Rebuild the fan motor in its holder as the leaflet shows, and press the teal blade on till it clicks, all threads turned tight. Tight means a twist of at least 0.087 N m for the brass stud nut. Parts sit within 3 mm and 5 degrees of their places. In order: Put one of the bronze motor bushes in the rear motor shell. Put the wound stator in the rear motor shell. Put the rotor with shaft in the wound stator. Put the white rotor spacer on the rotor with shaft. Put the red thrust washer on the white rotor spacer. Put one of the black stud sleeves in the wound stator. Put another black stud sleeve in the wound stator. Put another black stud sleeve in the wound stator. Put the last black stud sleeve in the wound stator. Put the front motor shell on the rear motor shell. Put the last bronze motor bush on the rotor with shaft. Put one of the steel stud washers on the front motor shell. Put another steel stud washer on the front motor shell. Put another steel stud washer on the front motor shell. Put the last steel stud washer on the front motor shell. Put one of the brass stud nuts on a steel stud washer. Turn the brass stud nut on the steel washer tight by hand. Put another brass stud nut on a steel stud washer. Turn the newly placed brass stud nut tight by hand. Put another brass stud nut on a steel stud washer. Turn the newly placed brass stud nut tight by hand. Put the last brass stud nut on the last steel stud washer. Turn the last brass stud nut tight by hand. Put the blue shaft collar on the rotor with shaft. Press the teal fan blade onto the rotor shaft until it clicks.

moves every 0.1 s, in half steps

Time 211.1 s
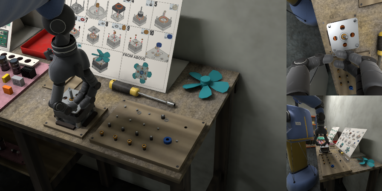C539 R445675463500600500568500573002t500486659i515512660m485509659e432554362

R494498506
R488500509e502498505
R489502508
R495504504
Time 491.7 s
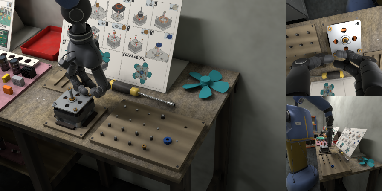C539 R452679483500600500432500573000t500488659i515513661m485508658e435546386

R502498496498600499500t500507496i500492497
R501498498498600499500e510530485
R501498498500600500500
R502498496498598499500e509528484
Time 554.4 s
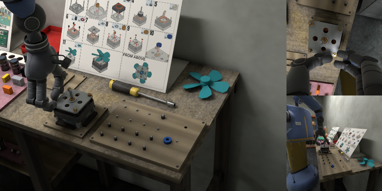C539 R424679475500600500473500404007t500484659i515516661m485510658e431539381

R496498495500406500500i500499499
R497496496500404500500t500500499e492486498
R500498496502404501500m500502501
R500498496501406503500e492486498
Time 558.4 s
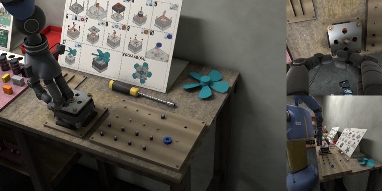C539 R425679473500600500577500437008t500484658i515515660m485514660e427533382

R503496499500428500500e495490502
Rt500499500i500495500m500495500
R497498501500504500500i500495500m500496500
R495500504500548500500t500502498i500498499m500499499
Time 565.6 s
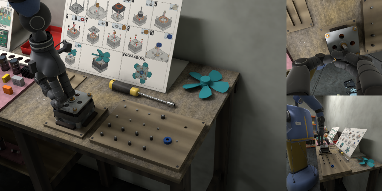C539 R427679476500600500570500428000t500487659i515501655m485512661e428533385

R500498500500532500500i500495498m500482490
R501498498500546500500i500495498
R501498498500552500500t500518488m500481489e503512490
R501498498498552499500i500494497m500480489
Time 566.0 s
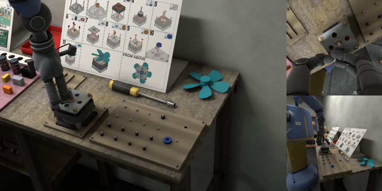C539 R428679476500600500542500409000t500488659i515500655m485513662e429535383

R501498498498552499500
R501498498500540500500
R500498500501520498500
hold
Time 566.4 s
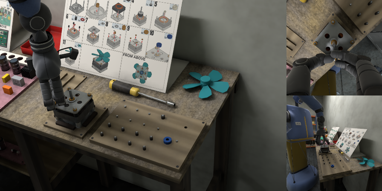C539 R428679475500600500520500402000t500488659i515500656m485513662e429537382

Rt500518487m500479487
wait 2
Rt500510494i500497498m500489494
Rt500501500i500499500m500499500
Rt500498500i500502500m500501500
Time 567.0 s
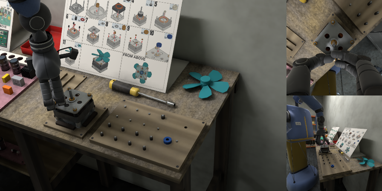C539 R428678475500600500520500402000t500488660i515500656m485513662e429537382

Rt500497500i500503500m500503500
Rt500496500i500504500m500505500
R497498501t500495499i500512502m500505499
Ri500512503m500502499
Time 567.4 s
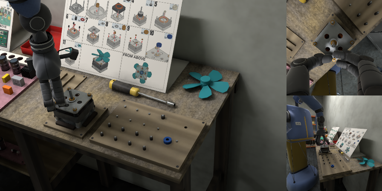C539 R428679475500600500520500402007t500483659i515508657m485517662e429537382

Rt500498499i500510503
Rm500499499
Ri500503501
hold
Ri500501501
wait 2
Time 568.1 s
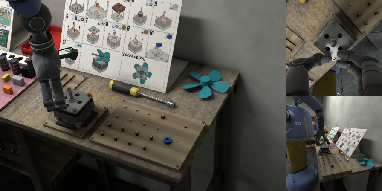C539 R428679475500600500520500402012t500482659i515516660m485517660e429537382

R499480502
R502462501t500496500i500504500m500504500
R517452493500498500500t500494500i500507500m500506500e479474480
R538454484499496502500e480476473
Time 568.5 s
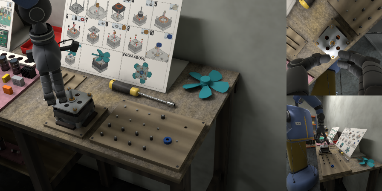C539 R431671474500600500521500402020t500478659i515520660m485520660e426533379

R564468474499492502500e486490467
R585486464500490500500e493504467
R597502460500488500500e499512472
R598508458498488499500
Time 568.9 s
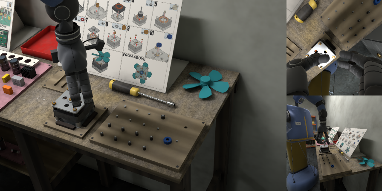C539 R450669466499600500529501404024t500476658i515523660m485522661e424532373

R600510459499488497500
R600512459499488497500
R598512458499488497500e516536484
R598512458499488497500e521548482
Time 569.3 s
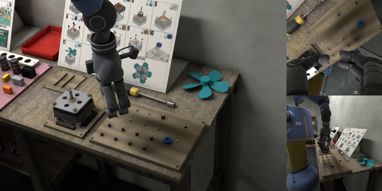C539 R472672457499600500538501407024t500476659i515523660m485522661e426537369

R600512459499488497500e522546489
R597514460499488497500e525556491
R590518465499488497500e524554497
R579522468498490499500
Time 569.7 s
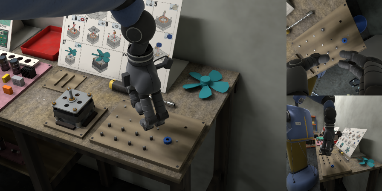C539 R493676448499600501546501411024t500476659i515523660m485522661e431547367

R562526474499492497500
R545530484499494497500
R528530490499496497500
R516528495
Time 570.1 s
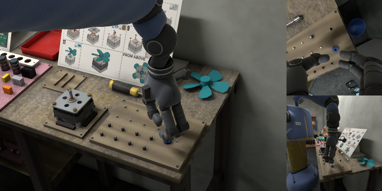C539 R502682445499600500549501413024t500476659i515523660m485522661e434553370

R504522497
R500514500
R499508502
R497506501
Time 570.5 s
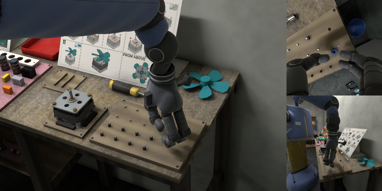C539 R503686444500600500549500413024t500476659i515523660m485522661e435555370

R497502501
R499500502
R498498504
hold
hold
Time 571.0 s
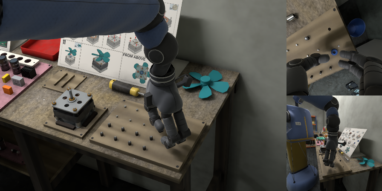C539 R503687444500600500549500413024t500476659i515523660m485522661e435556370

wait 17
R497508501
R496518500
R496518500
R497512501
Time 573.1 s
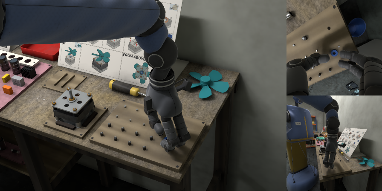C539 R503690444500600500549500413024t500476659i515523660m485522661e436558370

R498508504
R498504504
R497502501
Rt500506500i500496500m500495500
